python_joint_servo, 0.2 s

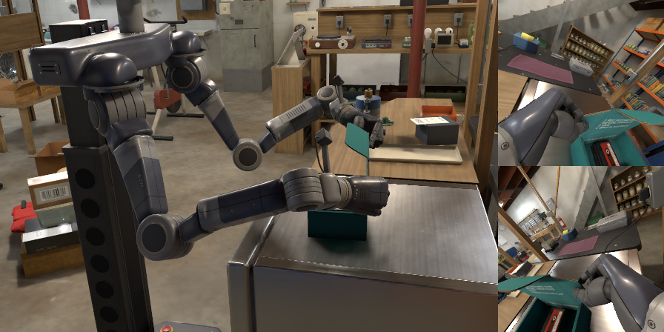R joints 39 45 -37 74 82 -64 19, 620 -149 1001, 0 91 -42, 100 0 0, 0, tips 16 37 124, 16 54 126, 6 43 74, -10 41 65, -22 39 60. L joints 6 37 17 80 53 -83 14, 611 146 1002, 4 -90 -43, -100 -5 0, 0, tips 15 -37 125, 17 -52 126, 6 -44 74, -10 -40 66, -22 -40 59. Torso joints 561. Base. Camera 630 -1154 1438, -25 90 -36, 97 25 -5
right.servo_j([0.687, 0.786, -0.654, 1.287, 1.433, -1.117, 0.340])
right.gripper.move(0.000)
right.move_thumb(0.016, 0.037, 0.124)
right.move_index(0.016, 0.054, 0.126)
right.move_middle(0.006, 0.043, 0.074)
right.move_ring(-0.010, 0.041, 0.065)
right.move_little(-0.022, 0.039, 0.060)
left.servo_j([0.107, 0.654, 0.292, 1.388, 0.926, -1.448, 0.248])
left.gripper.move(0.000)
left.move_thumb(0.015, -0.037, 0.125)
left.move_index(0.017, -0.052, 0.126)
left.move_middle(0.006, -0.044, 0.074)
left.move_ring(-0.010, -0.040, 0.066)
left.move_little(-0.022, -0.040, 0.059)
torso.move(0.561)
base.move(0.000, 0.000, 0.000)

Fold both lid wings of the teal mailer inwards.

right.servo_j([0.745, 0.707, -0.715, 1.443, 1.275, -1.007, 0.524])
right.move_thumb(0.015, 0.043, 0.123)
right.move_index(0.017, 0.048, 0.124)
right.move_little(-0.021, 0.039, 0.059)
left.servo_j([0.052, 0.558, 0.300, 1.535, 0.837, -1.333, 0.375])
left.move_thumb(0.018, -0.062, 0.115)
left.move_index(0.021, -0.028, 0.115)
left.move_middle(0.006, -0.044, 0.071)
left.move_ring(-0.010, -0.040, 0.063)
left.move_little(-0.021, -0.040, 0.056)
